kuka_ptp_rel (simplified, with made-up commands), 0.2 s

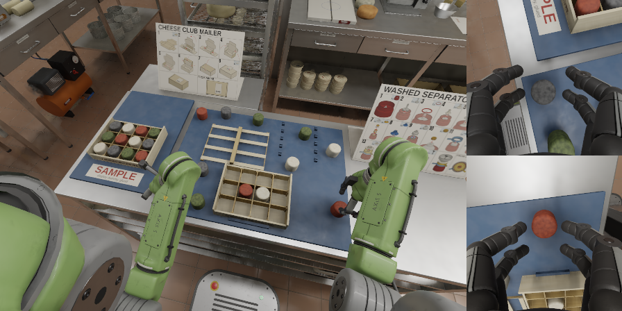R joints 15 -34 87 57 125 141 -64, 429 -288 101, 0 0 -100, -100 9 0, 45, tips 18 -30 146, 18 30 146, -18 31 146, -18 -31 146. L joints -3 -48 59 102 13 -128 -157, 353 317 103, 15 52 -84, 96 -27 0, 55, tips 18 35 146, 18 -36 146, -18 -36 147, -18 35 146. Torso joints 773. Base. Head 12 56. Camera 101 15 748, 55 12 -83, 21 -98 0

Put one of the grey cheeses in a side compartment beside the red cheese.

R: GRIP(45.0)
L: PTP_REL {A1 0.05, A2 0.61, A3 -2.18, A4 -0.82, A5 -1.78, A6 3.31, A7 -0.77}
L: GRIP(55.6)
